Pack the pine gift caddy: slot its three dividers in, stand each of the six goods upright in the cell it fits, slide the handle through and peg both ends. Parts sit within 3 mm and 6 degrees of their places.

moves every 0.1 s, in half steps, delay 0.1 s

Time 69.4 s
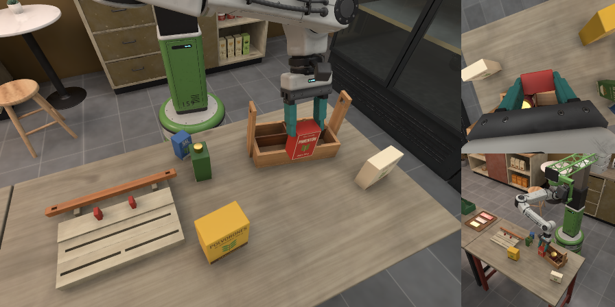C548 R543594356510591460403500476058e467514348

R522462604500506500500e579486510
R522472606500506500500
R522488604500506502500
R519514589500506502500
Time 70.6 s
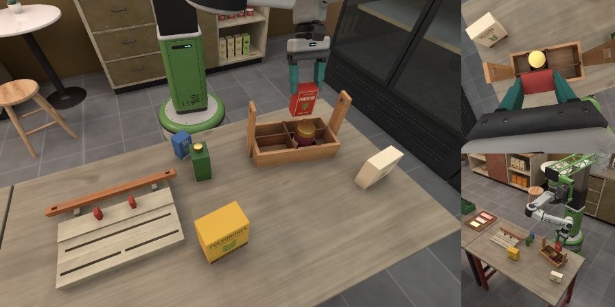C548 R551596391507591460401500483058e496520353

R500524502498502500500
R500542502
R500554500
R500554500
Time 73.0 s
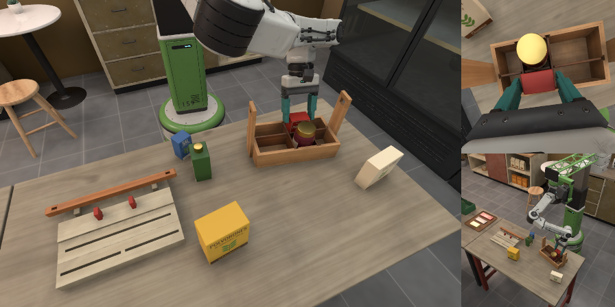C548 R551622391506591459401500484069e499536355

R494442525500496500500e510464499
R491422531500492500500e508450495
R483410532502482500500e498442496
R476412526502472500500e483434490
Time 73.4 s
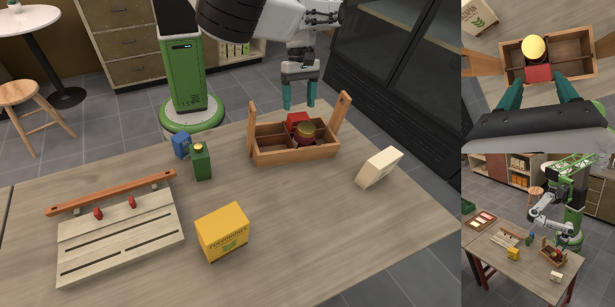C548 R550608396509591460402500479063e500527355

R469424513502466502500e464434485
R464438501502462502500
R457454488502462502500
R452464479502462502500
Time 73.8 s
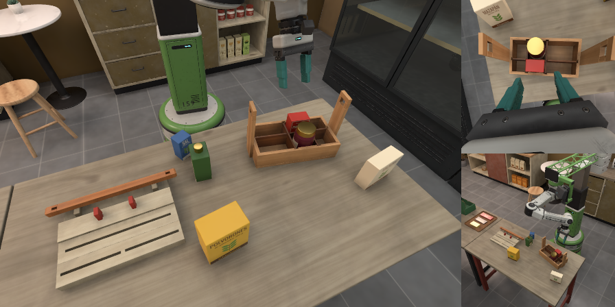C548 R543593399518592465411500455063e488514351

R449478471502462502500
R448486465502462502500
R448494463502462502500
R448500461502462502500e372464506
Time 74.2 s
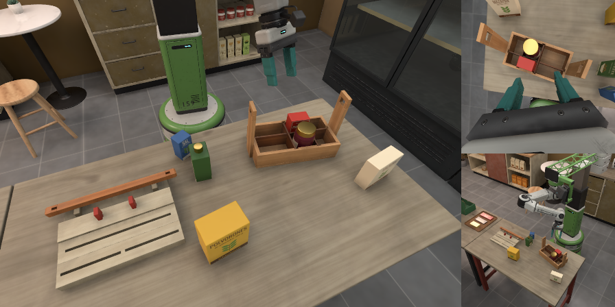C548 R532589392525593472427500432063e463506349

R448504461502462502500
R446504461502462502500
R444504465502462502500
R445502467500462502500
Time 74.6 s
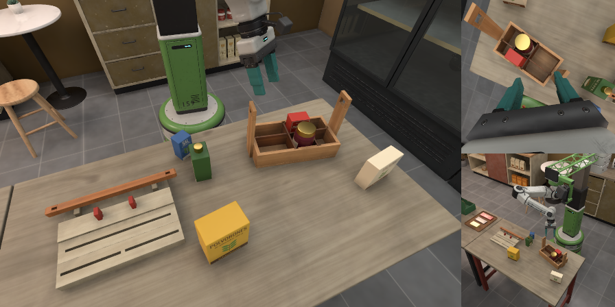C548 R520589384531593481448500414063e438499354

R443504467500460502500e392484545
R441504470500460502500e396494548
R439506474502462502500e412486551
R437504476500462504500e417496552
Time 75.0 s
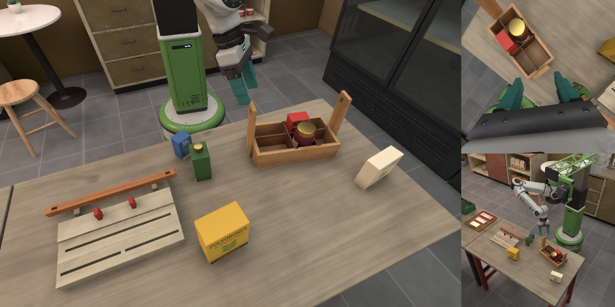C548 R508590378533594491474500403063e417495364

R436504478500460502500e413518557
R436504482500460502500e419520556
R434506486500460502500
R433506488500460504500
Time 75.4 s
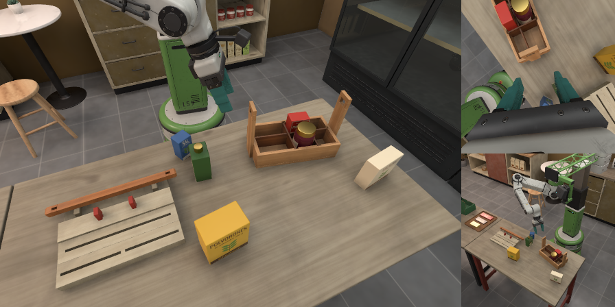C548 R494591373533595500502500400063e400498376

R433506488500460502500
R433506492498460502500
R431510495498462502500
R431514495498462504500
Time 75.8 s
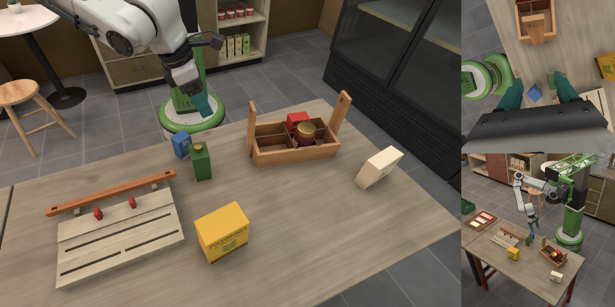C548 R480593371530595509530500405063e390502387

R435522496498462504500
R440530500498460502500
R446544503500460502500
R452560507500462502500
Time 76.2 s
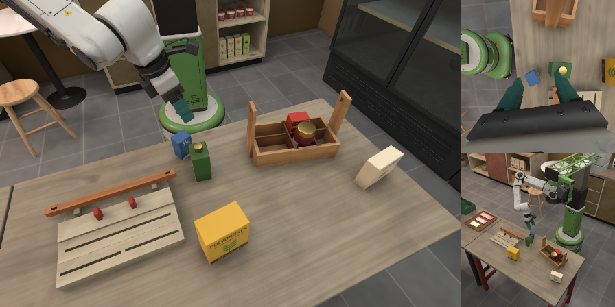C548 R466598371524596516556499417063e384507393

R469576511498468502500
R485582513498474502500
R497568512498484502500
R501544510
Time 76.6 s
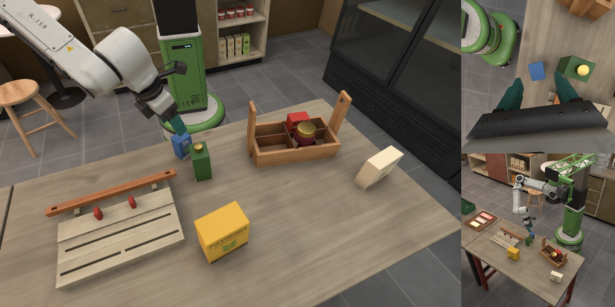C548 R461614373519596520573500431063e384518391

R503520506
R502506502
hold
hold
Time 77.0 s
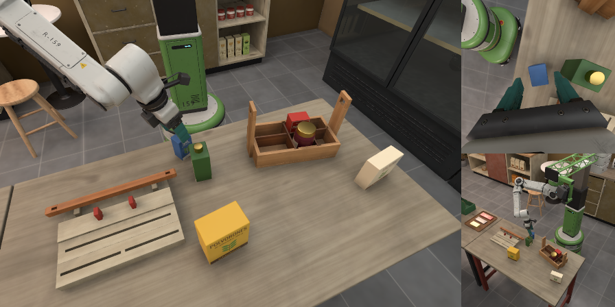C548 R461618374519596520573500432063e385520390

R500508500
R502518500500498500500
R504528504
R507534505500500500460
R507530507502500500460
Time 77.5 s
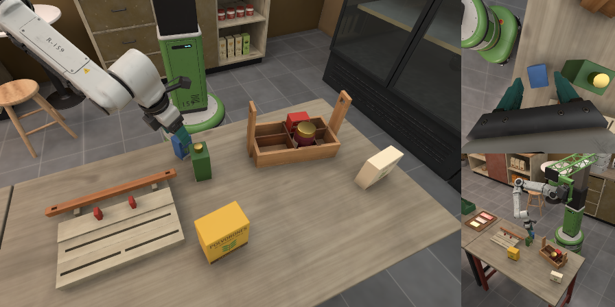C548 R462623375519596520574500432063e386524389

R505522506500500500460
R502512504
R500504502500500500460
R500500500500500500460
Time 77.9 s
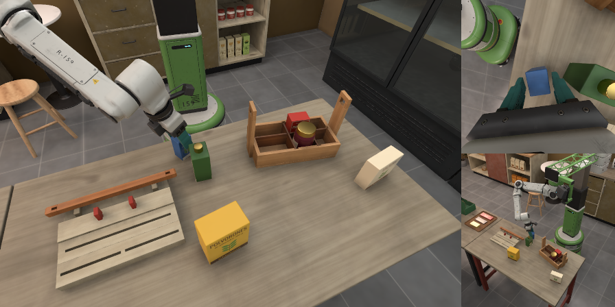C548 R463627376519596520574500432045e386526388

R500498500500500500460
hold
hold
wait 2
R500484500
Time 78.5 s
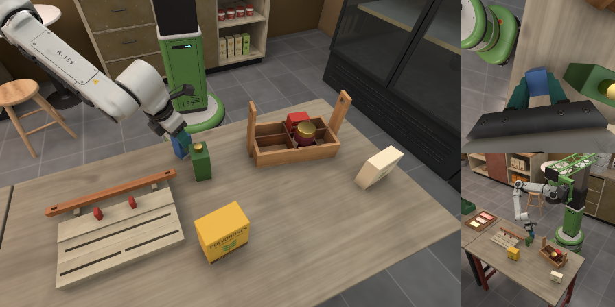C548 R463627376519596521574500432038e386526388

R502466502
R515444509500504500500
R534430517500506500500
R557430527500510500500
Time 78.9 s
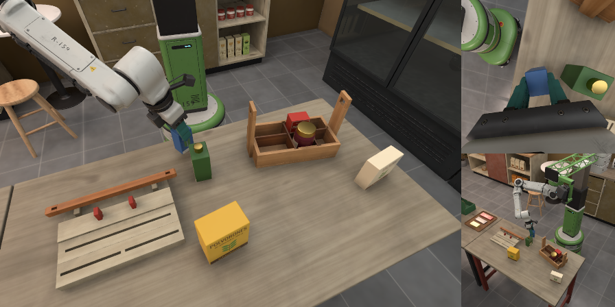C548 R466616377519596520572500431038e387519388

R574438537500516500500
R587452544500518500500
R593464545500520500500
R595474547502520498500
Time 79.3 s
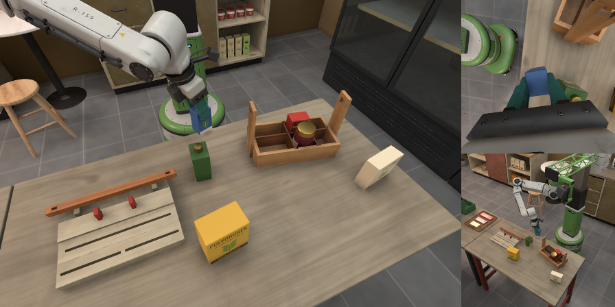C548 R483606385521596517563500422038e396515376

R595476547502520498500
R599478543500520500500
R602478538500520500500
R603478530500520500500
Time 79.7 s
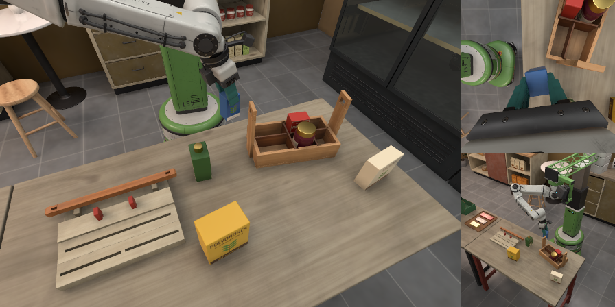C548 R504601394523596514551500414038e417519360

R604478520500522498500
R608478512500522498500
R607478508500520500500
R607478502500520500500
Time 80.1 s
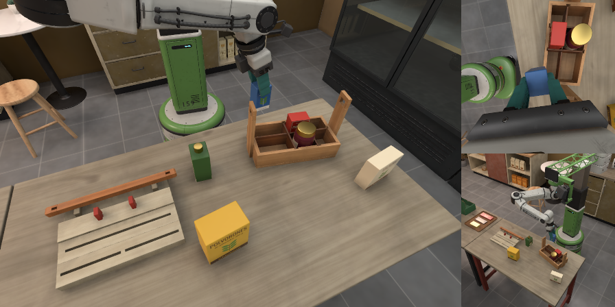C548 R527597397525596510538500407038e443522349

R606478496500520500500
R608480492500520498500
R607482490498520498500
R604488490498516498500
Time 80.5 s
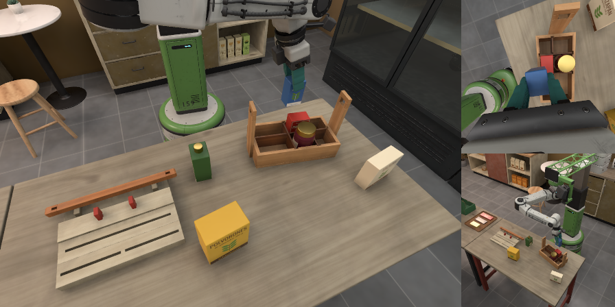C548 R550593396527596506523500403038e466523347

R598496493500512500500
R574516495500508500500
R548532495500504498500
R522538496
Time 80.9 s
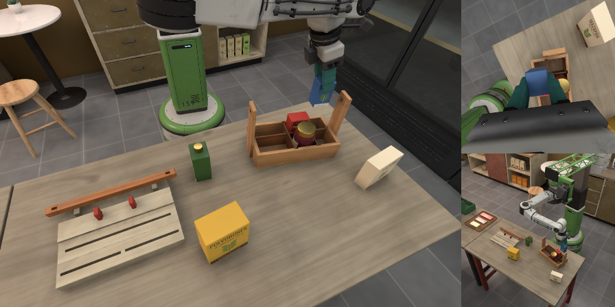C548 R566596394527596505517500401038e481525349

R506534497
R500520500
hold
hold
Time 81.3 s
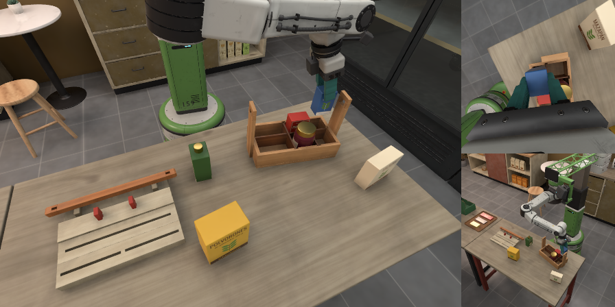C548 R567601394527596505517500401038e482528349

hold
R498510500500502500500
R496524498
R498540498
R498550500
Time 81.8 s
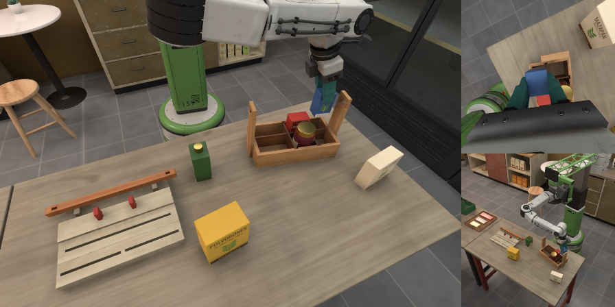C548 R566604394527596504516500401038e481531349

R500550502
R500542500
R498542500
R498546500
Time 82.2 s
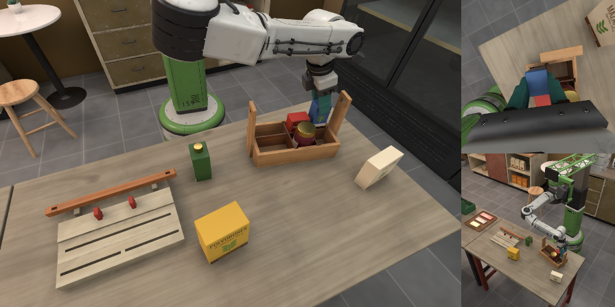C548 R566614394527596504516500401038e482537350

R500544500
R500536500
R500526500
R500518500
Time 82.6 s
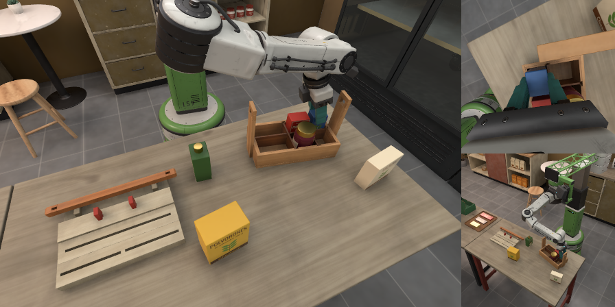C548 R566623394527596504516500401038e482542352

R500508500
hold
hold
R500502500500500500511
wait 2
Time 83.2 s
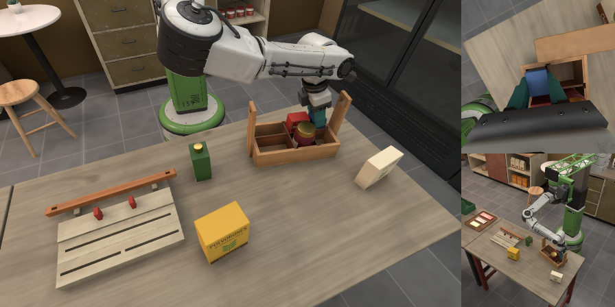C548 R566625394527596505516500401038e482543352

hold
hold
hold
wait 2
R496484500
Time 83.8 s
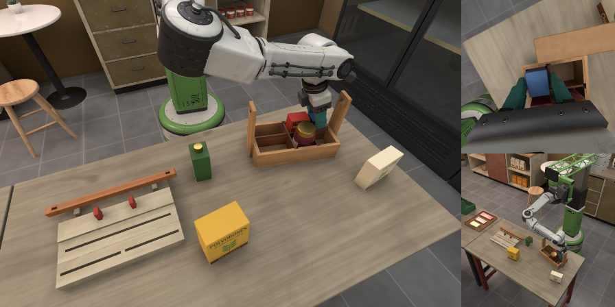C548 R566625394527596505516500401049e482543352

R492468499500500500514
R487448491
R486436479498498500500
R493438450494492501500
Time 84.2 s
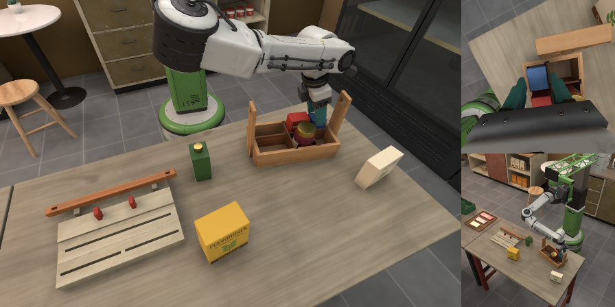C548 R565617393528596504516500401055e479537350

R502450421490490501500
R515468404488488499500
R524480399486486499500
R539486404488484501500
